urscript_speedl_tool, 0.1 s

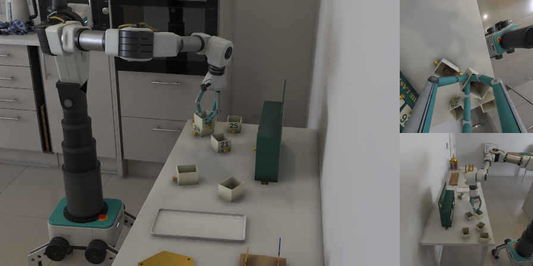R 32 770 1762, -14 98 13, -48 -18 86, 0, tips 0 -4 197, 3 5 199, -4 5 199. Base. Camera 879, 0 42 91, 100 0 0

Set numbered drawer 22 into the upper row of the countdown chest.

speedl(in_tool([-0.058, -0.014, -0.036, -0.11, -0.33, 1.58]), a=5)
rq_move(139)
set_thumb([0.000, 0.000, 0.000])
set_index([0.000, 0.000, 0.000])
set_middle([0.000, 0.000, 0.000])
set_base([0.000, 0.000, 0.00])
